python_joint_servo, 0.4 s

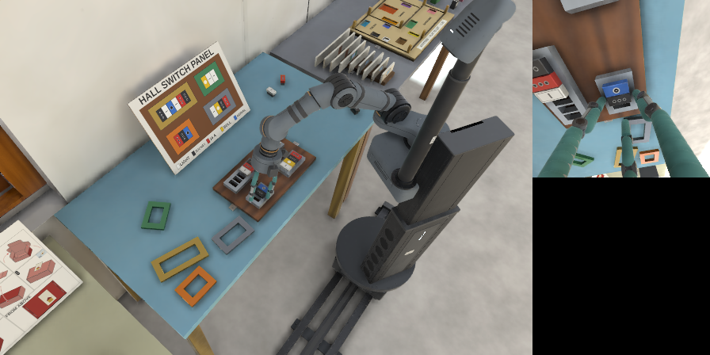R joints -41 -49 51 69 -154 -54 128, 134 639 1005, -15 25 -96, -52 -84 -14, 61. Torso joints 841. Base. Camera -592 906 2219, 53 -22 -82, -36 -93 1
arm.servo_j([-0.713, -0.859, 0.883, 1.213, -2.687, -0.938, 2.227])
arm.gripper.move(0.061)
torso.move(0.841)
base.move(0.000, 0.000, 0.000)

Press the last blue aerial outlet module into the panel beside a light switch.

arm.servo_j([-0.712, -0.859, 0.881, 1.213, -2.685, -0.940, 2.226])
arm.gripper.move(0.064)
